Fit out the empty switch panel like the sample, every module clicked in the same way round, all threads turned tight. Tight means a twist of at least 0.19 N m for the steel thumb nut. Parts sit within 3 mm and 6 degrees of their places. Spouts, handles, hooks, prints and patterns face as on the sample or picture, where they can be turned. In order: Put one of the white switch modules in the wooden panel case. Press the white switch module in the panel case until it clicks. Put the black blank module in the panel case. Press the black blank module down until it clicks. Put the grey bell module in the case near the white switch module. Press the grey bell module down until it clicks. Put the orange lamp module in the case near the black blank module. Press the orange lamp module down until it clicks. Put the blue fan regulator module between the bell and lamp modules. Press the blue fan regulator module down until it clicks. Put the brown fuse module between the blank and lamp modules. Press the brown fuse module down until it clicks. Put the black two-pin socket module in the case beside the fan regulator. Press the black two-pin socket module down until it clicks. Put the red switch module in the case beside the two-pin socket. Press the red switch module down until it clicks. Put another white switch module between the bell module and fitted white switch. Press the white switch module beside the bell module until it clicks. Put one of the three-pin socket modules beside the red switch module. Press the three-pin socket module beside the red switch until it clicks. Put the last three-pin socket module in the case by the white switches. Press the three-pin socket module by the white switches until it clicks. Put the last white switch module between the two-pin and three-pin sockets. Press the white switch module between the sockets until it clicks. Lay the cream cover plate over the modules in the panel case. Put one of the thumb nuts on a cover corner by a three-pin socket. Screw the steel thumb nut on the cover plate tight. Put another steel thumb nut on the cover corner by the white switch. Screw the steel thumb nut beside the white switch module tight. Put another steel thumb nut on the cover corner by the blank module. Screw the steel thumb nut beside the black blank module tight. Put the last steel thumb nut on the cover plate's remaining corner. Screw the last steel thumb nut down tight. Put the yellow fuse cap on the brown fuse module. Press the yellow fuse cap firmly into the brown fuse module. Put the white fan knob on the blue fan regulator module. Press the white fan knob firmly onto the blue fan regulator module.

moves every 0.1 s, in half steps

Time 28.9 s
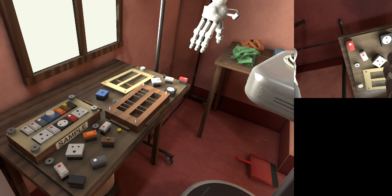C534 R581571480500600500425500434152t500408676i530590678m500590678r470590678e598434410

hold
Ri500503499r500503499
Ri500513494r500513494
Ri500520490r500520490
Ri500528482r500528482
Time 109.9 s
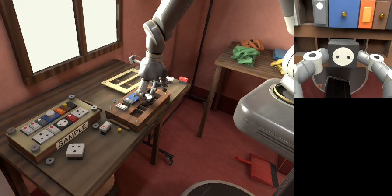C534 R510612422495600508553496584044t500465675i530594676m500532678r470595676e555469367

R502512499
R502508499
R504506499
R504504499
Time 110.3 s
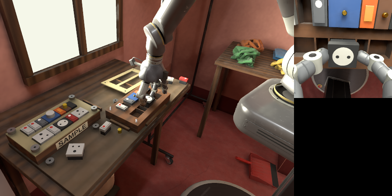C534 R510615421495600508553496585044t500465675i530594676m500532678r470595676e554470368

R500504500497500497500
R497508503494500492500
R495512504494500489500
R495514504495500491500
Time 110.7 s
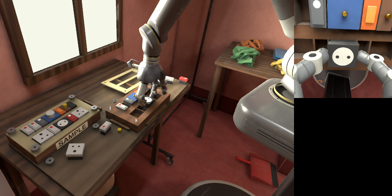C534 R510617422501600504553496585044t500465675i530594676m500532678r470595676e550472368

R498510501496500495500
hold
hold
hold
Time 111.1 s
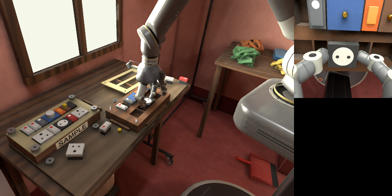C534 R510618422502600503553497585044t500465675i530594676m500532678r470595676e549474369

Rt500509498m500486496
R500500500500498500500t500499500m500499500
Rt500498500m500501500
R500498500500498500500t500497500m500502500
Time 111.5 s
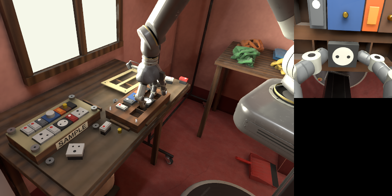C534 R510618422502600503552497585048t500463675i530594676m500534678r470595676e549474369

R500488500t500497500m500503500
R501478502t500496500i500509496m500505500r500509496
R506468511i500519490r500519490
R512464521i500520489r500520489
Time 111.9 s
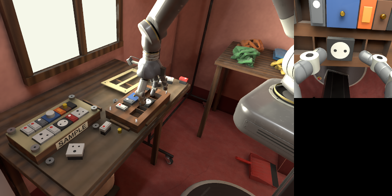C534 R510614423502600503552497586055t500460675i530602673m500538678r470603672e551472369

R522476534500502500500i500516489r500518488
R527492543i500510492r500513490
R522504536500502500500i500509493
R512508521i500511490r500505495e493508508
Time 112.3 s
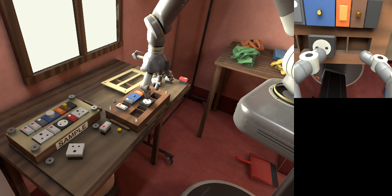C534 R515611431502600503553497585057t500459675i530618663m500539678r470622659e553470373

R505510506i500510491r500503497
R501512502i500505496
R500518500i500505496
R500524500
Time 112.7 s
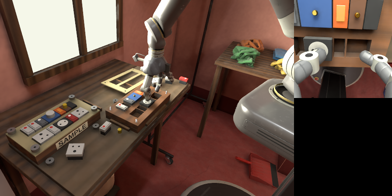C534 R515614432502600503553497585057t500459675i530624658m500539678r470624657e551472373

R500526497i500501498
R502532499i500501499
R501536502t500497502i500502498
R501538502t500496503i500505496
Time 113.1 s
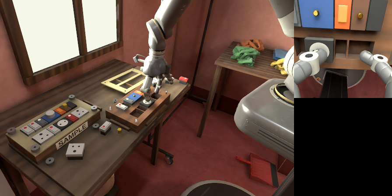C534 R515615431499600500553500585055t500461673i530622660m500539678r470624657e551473376

Rt500496504i500504497
Rt500495504i500502498
Rt500494505
Rt500493505
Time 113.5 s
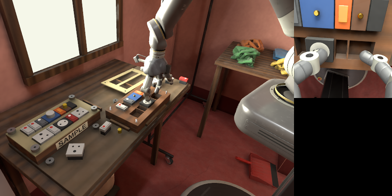C534 R515615431498600498552502585055t500461674i530623658m500539678r470624657e552472378

R501534502t500496503m500499500
R500526500t500502501i500501499m500493499r500498502
R502514499t500507499i500497502m500485497r500493506
R502494499t500512498i500494505m500480495
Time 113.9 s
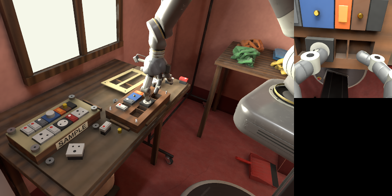C534 R515615431499600499553501585044t500463675i530619662m500530676r470621660e552472377

R504476505509504492500t500498501i500505496m500504501r500502498
R513466516506512495500i500504497
R525472531504522499500t500493502i500505495
R541486551503538497500i500505496
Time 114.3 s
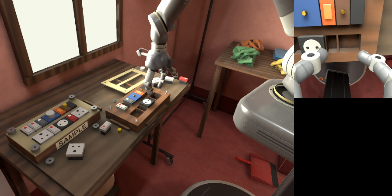C534 R519609436502600503563497577052t500461676i530619662m500536678r470624657e554470374

R556496573503552497500
R567500587502564499500i500503497
R576500598500572497500i500505496
R582502606500578497500i500505496
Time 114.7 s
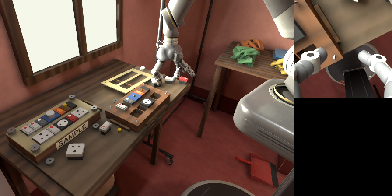C534 R535609456505600502593495537053t500461676i530620661m500537678r470624657e550474381

R585502609502578496500i500505496
R582502606502576496500i500503497
R577502599500572497500
R569510589500564497500i500501499
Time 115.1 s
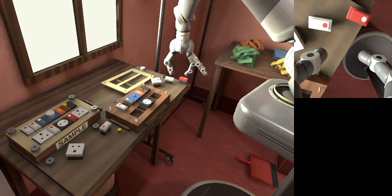C534 R550609476507600498599492486053t500461676i530623659m500537678r470624657e545484396

R560518575502554499500i500503497
R543520553502538499500
R526516533502524499500
R513510516
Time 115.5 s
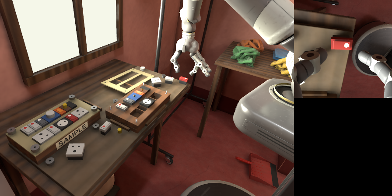C534 R560613489508600496589491456053t500461676i530622659m500537678r470624657e544493408

R504504505500502500500
R500500500500500500500
hold
hold
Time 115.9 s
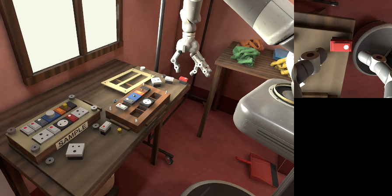C534 R561614489508600496589491455053t500461676i530622659m500537678r470624657e544493409

R499506498
R497514500
R497524500
R500530500
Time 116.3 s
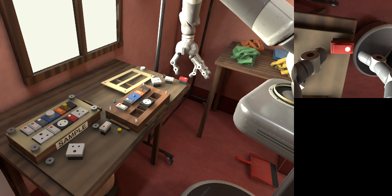C534 R560616489508600496589491455053t500461676i530622659m500537678r470624657e543495409

R500532500
R500530500
R500524500
R500516500
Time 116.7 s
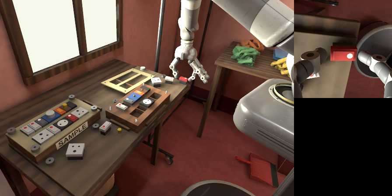C534 R560623489508600496589491455053t500461676i530622659m500537678r470624657e542498411

R502508499
hold
R500500500
hold
Rt500505500i500503498m500496500
Rm500495500
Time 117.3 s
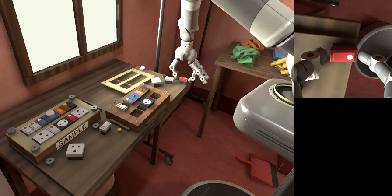C534 R560624489508600496589491455052t500461676i530623659m500537678r470624657e542499412

Rt500505500m500495500
Rt500505500m500495500
Rt500506498i500499501m500492498r500499502
Rt500513496i500493506m500481494r500494505
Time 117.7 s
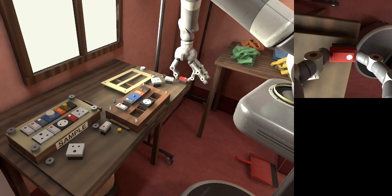C534 R560624489508600496589491455042t500466676i530624657m500532678r470625657e542499412

Rt500519494m500471490r500493506
Ri500492506r500490508
R500498500t500519494i500492506m500471490r500493505
R500482500i500492506r500496503
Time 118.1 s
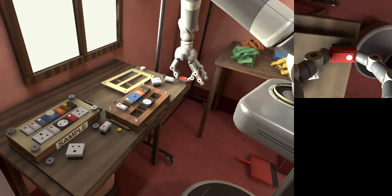C534 R560624489508600496589491455040t500467675i530614665m500530677r470609670e542499412

R499462498500498500500i500492505m500472490r500498501
R494442489500486500500i500492505m500473491
R484430480500470500500t500518495i500492505r500501499
R472434466500450500500i500492505e517442448
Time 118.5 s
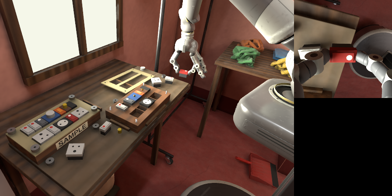C534 R558610486508600498595492470040t500467675i530605671m500530677r470604673e545490406

R465448454500434500500i500492505
R458472444500420500500
R453490438499410498500
R450498435499402498500
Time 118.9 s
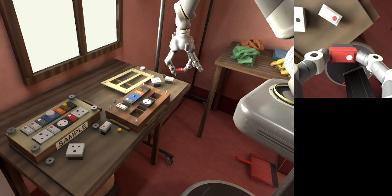C534 R548605473508600503594491533040t500467675i530598675m500530677r470604673e550478394

R446500433500400500500
R446500430498400501500
R446500430497400500500
R448500432500398500500
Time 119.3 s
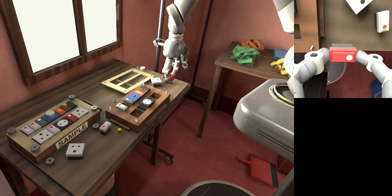C534 R536605458504600508543491590040t500467675i530598675m500530677r470604673e559468387

R448500432500398500500
R449498430498400501500
R449500433498400501500
R450500438498404501500
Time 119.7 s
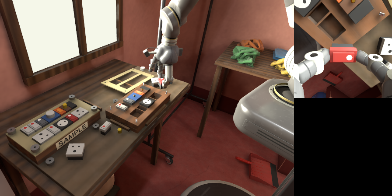C534 R526605445498600509476491597040t500467675i530598675m500530677r470604673e567463386

R454502440498410501500
R460510447500420500500
R466518455500432500500
R474520467497452500500
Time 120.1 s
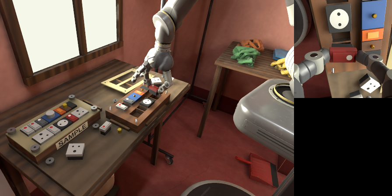C534 R516608432493600506421491561040t500467675i530598675m500530677r470604673e568462387

R484516480498470501500
R494508492498486501500
R499502498
R500502500500500500500
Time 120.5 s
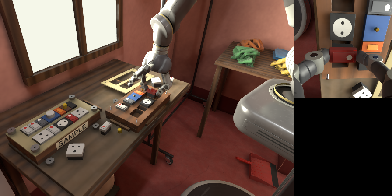C534 R515610430493600504416492553040t500467675i530598675m500530677r470604673e567463389

hold
hold
hold
R500502500
R500506500500498503500
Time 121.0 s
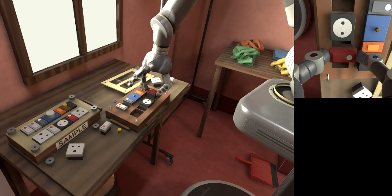C534 R515610430493600504416491553040t500467675i530598675m500530677r470604673e567463389

R501512502
R503516503501498502500
R500520500
R499522498
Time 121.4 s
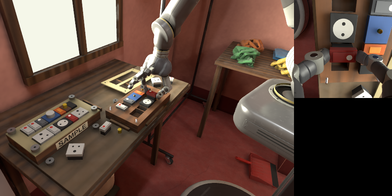C534 R515613431491600505415490552040t500467675i530598675m500530677r470604673e566464391

R500520500
R500516503
R500514500
R500514500
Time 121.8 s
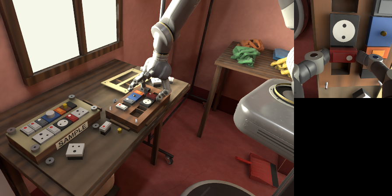C534 R515616430491599505415490552040t500467675i530598675m500530677r470604673e564466392

hold
hold
R500504500500498500500t500514496m500479494r500503498
R500502500t500505499m500493499r500501499
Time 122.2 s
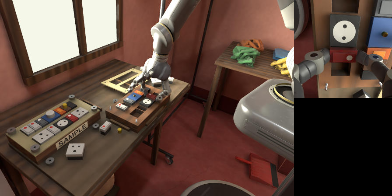C534 R515617430492600504415491551040t500467675i530598675m500531677r470604673e564466392

R500502500500498500500t500499500m500501500r500501500
R500500500t500498500m500502500
R500494500501498502500t500496500m500502500
R500484500t500495500m500503500
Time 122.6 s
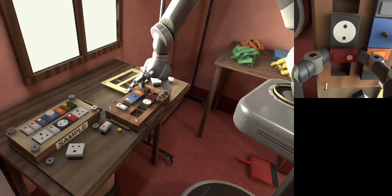C534 R515617430491600505414490550045t500465675i530598675m500533678r470603673e564466392

R507472497499500498500i500503498m500503500r500502499
R515468490i500510494r500508495
R523476484496502495500i500515491m500502500r500513491
R531486481497502493500t500499500i500516490r500513490e511488478
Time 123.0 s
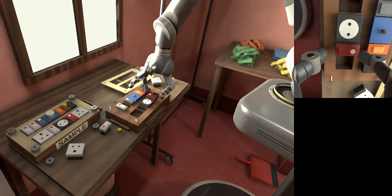C534 R517611429492600504414491550051t500462675i530603672m500536678r470608670e569462389

R526494484497502493500i500515489r500507494
R520502487498502494500i500511491r500505496
R511510494i500508493r500506495
R503514497i500505495
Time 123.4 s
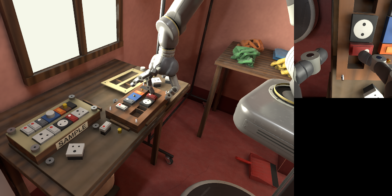C534 R523611426497600502415496552052t500461675i530621660m500537678r470616664e569462387

R500520500i500503497
R498526501r500505496
R498532501t500499501
R500536500m500504503r500505496
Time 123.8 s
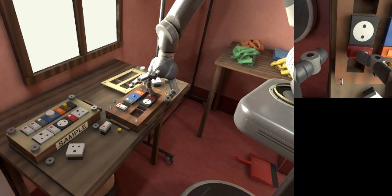C534 R522614426496600503415495552049t500461675i530624657m500533675r470619662e567463389

R504538499m500507504r500505496
R507540497m500509506
Rm500509506
Rm500511508
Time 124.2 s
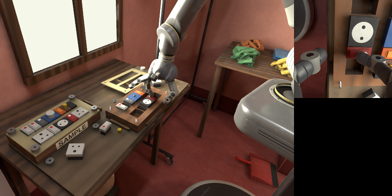C534 R521616426493600504415492552049t500460676i530624657m500533673r470623659e566464389

Rm500512508r500502498
Rm500513509
Rm500514509
R506522498m500515509r500503497
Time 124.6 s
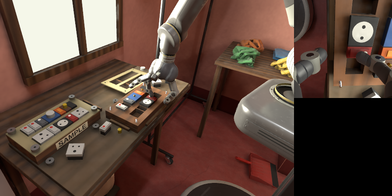C534 R522615426493600504415491552049t500460676i530624657m500533675r470622659e567463389

R506510498m500516508
R503494500495502491500m500517506
R502480506495506491500m500517504
R502474519495522494500m500510501
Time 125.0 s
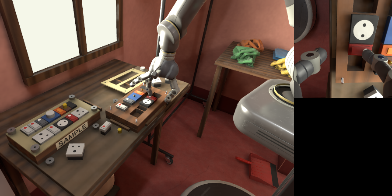C534 R522613426496600503416495553064t500460676i530624657m500547683r470622659e569462388

R509476531497542497500m500493497
R515486544499562498500m500489495
R518496557500576500500m500490496
R518500567500588500500
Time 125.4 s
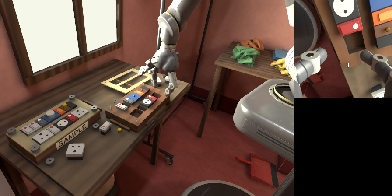C534 R525609436498600503447496585056t500460676i530624657m500539679r470622659e568463387

R523502574500598500500
R523502576500602500500
R523500579500604500500
R524500581502606499500e452536508
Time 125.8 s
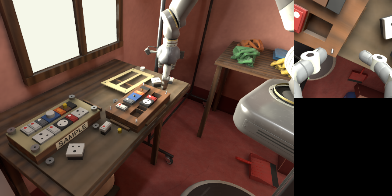C534 R530609450500600503512497599055t500460676i530624657m500538679r470622659e560468390

R523500579502606499500e451542509
R521500578502604499500e454546516
R526502580502604499500e456548522
R524502578501602502500e459550528
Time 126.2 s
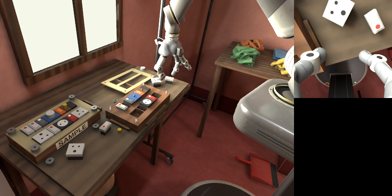C534 R536609470504600501586496551055t500460676i530624657m500538679r470622659e550478394

R522502572501596502500
R520510563502584499500
R515518554502570499500
R511520540501550502500
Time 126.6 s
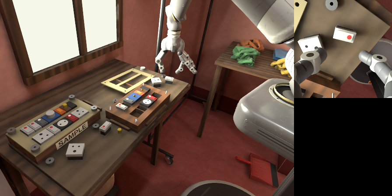C534 R540611484504600499599496488055t500460676i530624657m500538679r470622659e542490401

R507516525501532502500
R506508513502516499500
hold
R500502497
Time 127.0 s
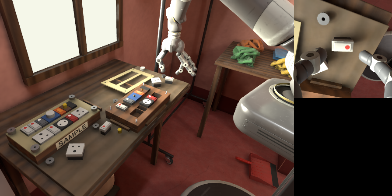C534 R541613488504600499596496473055t500460676i530624657m500538679r470622659e541494404

hold
hold
hold
R500506500
R500514500
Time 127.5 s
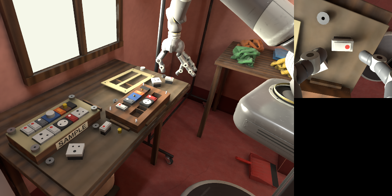C534 R541614487504600499596496473055t500460676i530624657m500538679r470622659e541494403

R501524502
R500528503501500502500
R500530500
R500532500
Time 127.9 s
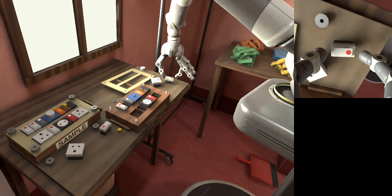C534 R541620488503600499596497473055t500460676i530624657m500538679r470622659e540497405

R500526500
R500516500
R502508499
hold
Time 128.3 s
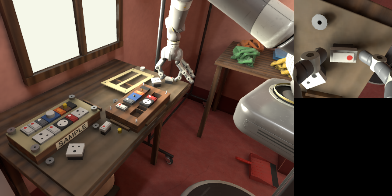C534 R541624488503600499596497473055t500460676i530624657m500538679r470622659e539499406

R500500500
hold
Rt500505500m500495500r500502498
Rt500506500m500494500
Rm500494500
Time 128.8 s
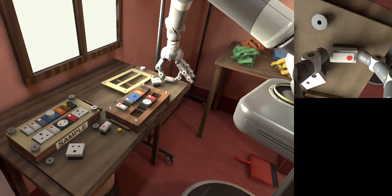C534 R541624488503600499596497473049t500463676i530624657m500535679r470622660e539499406

Rt500502499m500498499r500503497
Rt500506498i500498502m500490497r500502498
Rt500513496i500496504m500480494r500499501
Rt500520494i500493506m500470490r500495504
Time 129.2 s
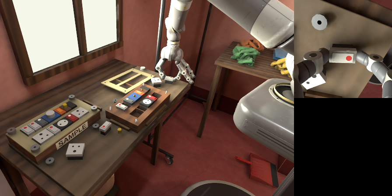C534 R541624488503600499596497473041t500466675i530623658m500531677r470620661e539499406

Rt500520494i500492506r500493506
R500496500i500492506r500492506
R500482500i500492506r500493505
R499462498i500492505r500495504
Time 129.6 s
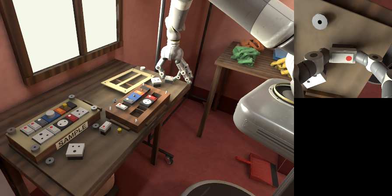C534 R541622488503600499596497473040t500467675i530614665m500530677r470610669e539498406

R494438492500490500500i500492505m500473491r500498501
R487424480500476500500i500492505
R471432461500458500500t500518495i500492505
R459448446499440498500i500492505r500496502
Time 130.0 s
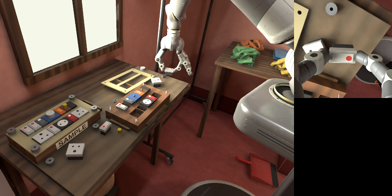C534 R539610485503600500599497486040t500467675i530605671m500530677r470608670e543487399

R447472435499422498500i500491504m500474491r500495503
R441490424499410498500
R437498415499404498500i500495502r500495503
R434500412500400500500
